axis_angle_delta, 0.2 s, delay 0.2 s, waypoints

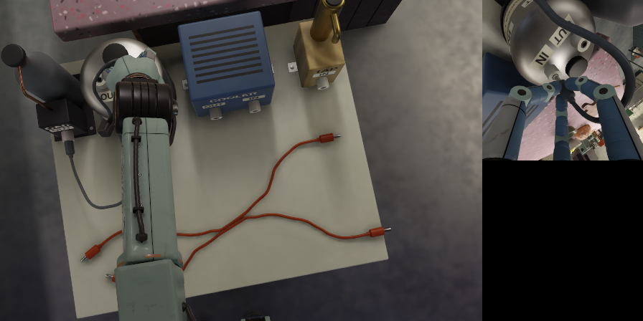R 724 36 231, 52 17 -84, 81 21 55, 11, tips 0 -10 145, 14 4 146, -14 6 146. Base. Camera 419 -118 1096, 12 -2 -99, -17 -99 0

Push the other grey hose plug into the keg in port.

position: 0.0 -0.1 -0.6; rotation: -0.66 0.58 -0.48 0.2; gripper: 0.0; thumb: 0.0 1.1 -0.6; index: -1.9 -0.6 -1.0; middle: 1.9 -0.8 -1.0
base: 0.0 0.0 0.0
